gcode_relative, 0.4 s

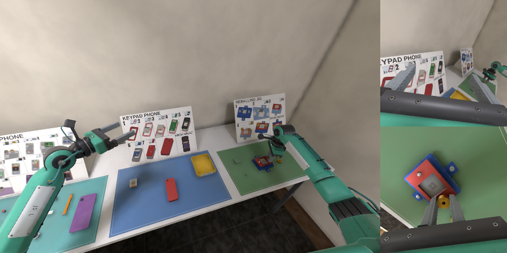R 591 -553 865, 0 -1 -100, 93 -36 1, 24. L 604 195 1167, 68 -73 -7, -72 -68 14, 110. Base. Camera 141 -13 1525, 77 -11 -63, -14 -99 0

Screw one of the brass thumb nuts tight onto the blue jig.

T1 G91 G1 X1.1 Y-0.7 Z0.9 A0.4 B-0.4 C-8.5 S16.4
T2 G91 G1 X0.1 Y0.4 Z-0.1
